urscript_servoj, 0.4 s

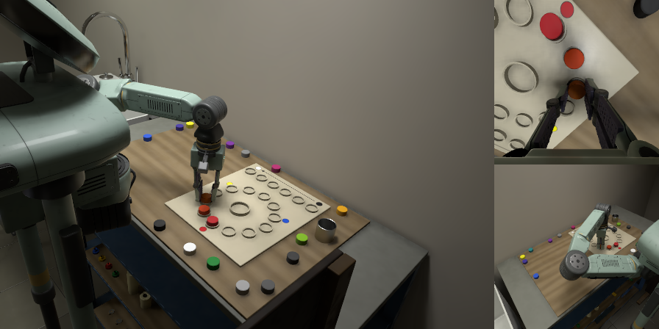R joints -73 108 67 136 61 92 73, 524 -5 46, 0 0 -100, -64 77 0, 28. Torso joints 579. Base. Camera -62 -680 678, 64 58 -51, 71 -70 9
servoj([-1.2697, 1.8788, 1.1693, 2.3673, 1.0667, 1.6134, 1.2714])
rq_move(195)
set_torso([0.579])
set_base([0.000, 0.000, 0.0000])

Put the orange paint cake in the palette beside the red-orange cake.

servoj([-1.2695, 1.8745, 1.1789, 2.3745, 1.0775, 1.6065, 1.2683])
rq_move(212)
